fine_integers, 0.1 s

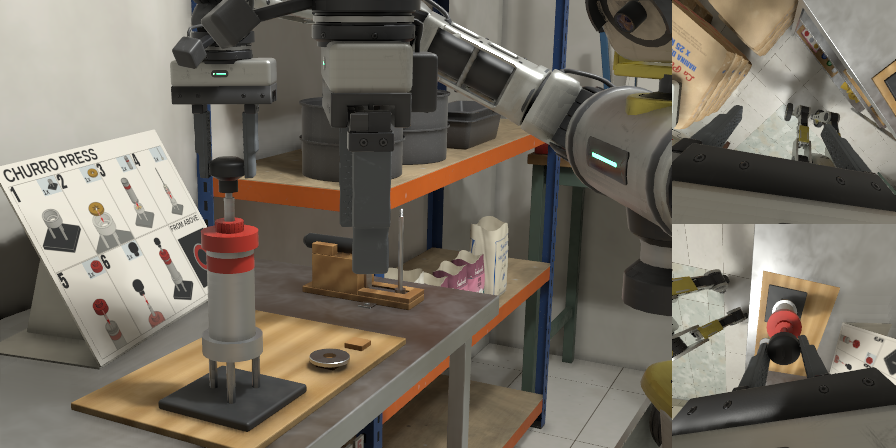R 504 -129 1097, -1 0 -100, 99 -14 -1, 40. L 390 334 1134, 0 0 -100, 0 -100 0, 110. Base. Camera 440 917 1275, -6 -97 -23, -100 6 0
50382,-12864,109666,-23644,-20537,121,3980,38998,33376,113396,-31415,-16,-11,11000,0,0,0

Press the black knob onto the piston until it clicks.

50379,-12817,109623,-23643,-20524,142,3015,38990,33373,113400,-31414,-16,-11,11000,-14,3,-2
